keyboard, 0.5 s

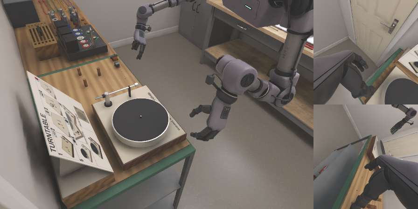R -107 723 1147, -47 86 -21, 40 -1 -92, 96, tips 15 -12 123, 25 101 126, 5 106 125, -11 40 66, -27 37 59. L 149 556 444, -54 78 32, -9 -43 90, 52, tips 15 -13 124, 24 -81 125, 5 -81 125, -14 -81 122, -35 -80 110. Base. Camera 1697, 3 72 69, 100 -4 0

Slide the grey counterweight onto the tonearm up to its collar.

L> x1 B 26 -96 8.3
